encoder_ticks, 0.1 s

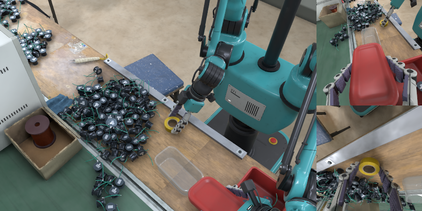R joints -23 23 163 -23 79 65, 420 -117 17, 32 -28 -91, 64 77 0, 60. L joints 18 45 124 42 107 72, 604 192 117, -7 -70 -71, -99 10 0, 97. Torso joints 57. Camera 953 295 932, -47 -43 -77, -68 73 0
1784,2307,3903,1789,2948,2792,60,2253,2563,3464,2531,3260,2872,97,57

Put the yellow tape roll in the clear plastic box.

1783,2279,3873,1789,2949,2793,50,2254,2563,3464,2531,3260,2872,87,57
